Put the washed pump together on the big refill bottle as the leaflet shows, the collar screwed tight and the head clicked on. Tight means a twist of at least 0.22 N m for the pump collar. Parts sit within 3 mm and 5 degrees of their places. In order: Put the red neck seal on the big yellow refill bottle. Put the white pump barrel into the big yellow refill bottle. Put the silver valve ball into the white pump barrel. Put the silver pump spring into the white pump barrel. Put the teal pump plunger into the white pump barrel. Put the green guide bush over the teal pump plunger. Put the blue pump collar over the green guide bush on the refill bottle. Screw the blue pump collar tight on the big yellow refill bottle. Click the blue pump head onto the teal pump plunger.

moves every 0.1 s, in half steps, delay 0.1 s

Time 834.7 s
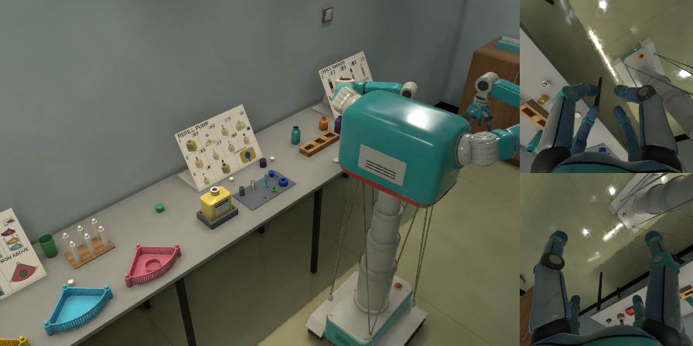C537 R712757659500600500424500565126t500427623i572500623m500572623r428500623e759713608 L656794716500600500587500451034t500524623i524500623m500476623r476500623e586749740

R498496501 L498496501 B514486586
B515489587
B516491593
B516494597
B517497596
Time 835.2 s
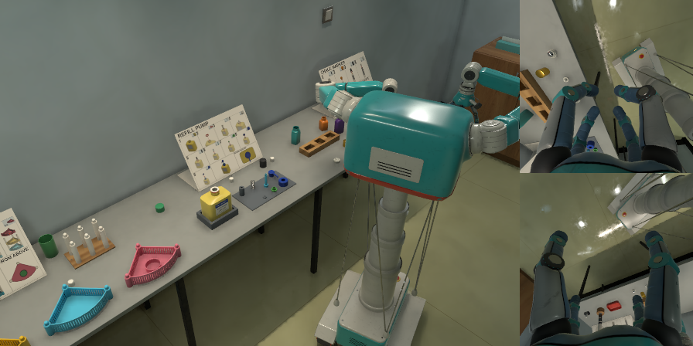C537 R703757688500600500408500540126t500427623i572500623m500572623r428500623e763713650 L632794725500600500598500480034t500524623i524500623m500476623r476500623e559749729

L497498499 B518501592
B518504591
R498498501 B519507587
L499496498 B520510579
B520513570
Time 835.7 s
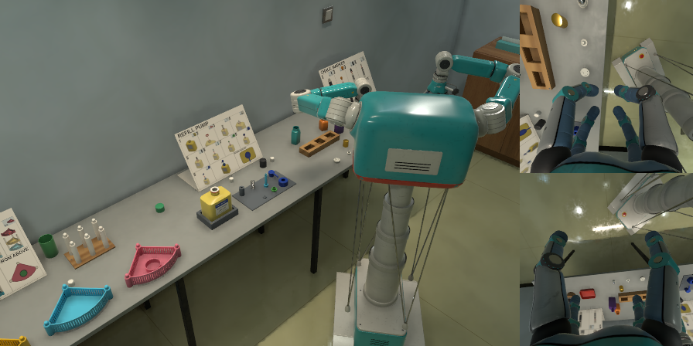C537 R679756716500600500400500504126t500427623i572500623m500572623r428500623e749713703 L600794726500600500599500516034t500524623i524500623m500476623r476500623e531749704

B521516561
B520519557
B519521556
B518524555
B518526552
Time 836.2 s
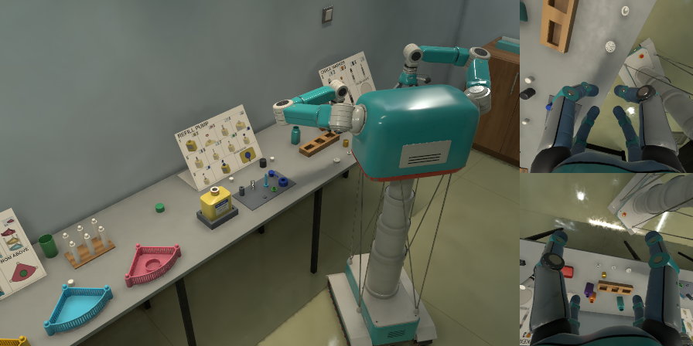C537 R656757734500600500403500477126t500427623i572500623m500572623r428500623e724713744 L577794722500600500591500542034t500524623i524500623m500476623r476500623e516749680

B517529548
B515531544
B514533540
B513535535
B511537530
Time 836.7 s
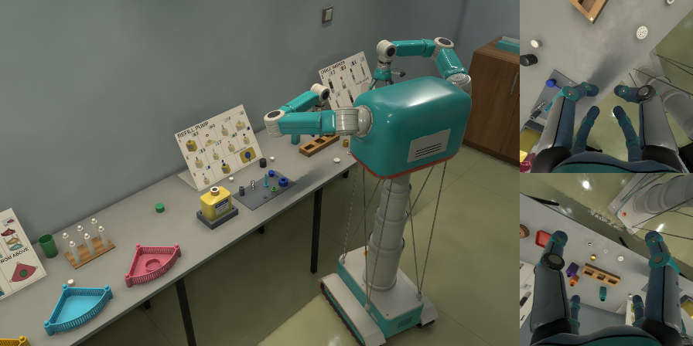C537 R631756746500600500411500453126t500427623i572500623m500572623r428500623e695713772 L558794714500600500577500564034t500524623i524500623m500476623r476500623e509749658

B509539525
L500496500 B507541519
B506542512
B504544507
L502498499500502500500 B502545502
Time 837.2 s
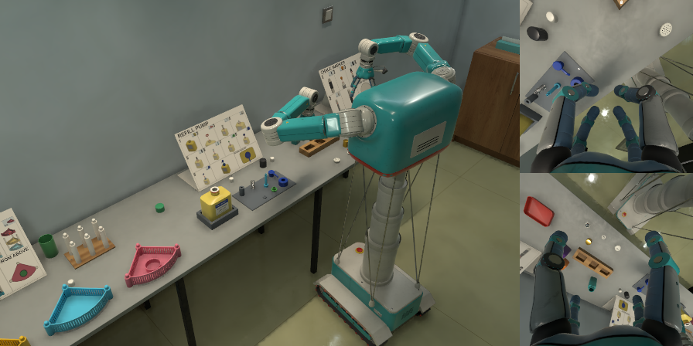C537 R612757751500600500421500439126t500427623i572500623m500572623r428500623e675713785 L545794707500600500565500576034t500524623i524500623m500476623r476500623e507749645

R503496497 B500546494
R505496496 B498547488
hold
hold
hold
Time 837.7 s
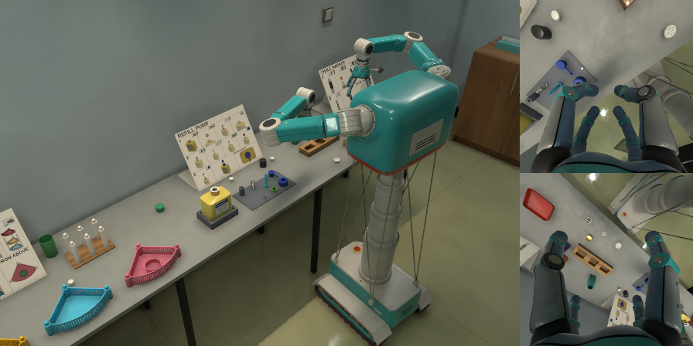C537 R613757752500600500420500441126t500427623i572500623m500572623r428500623e676713785 L545794710500600500567500574034t500524623i524500623m500476623r476500623e506749649

hold
hold
hold
hold
hold
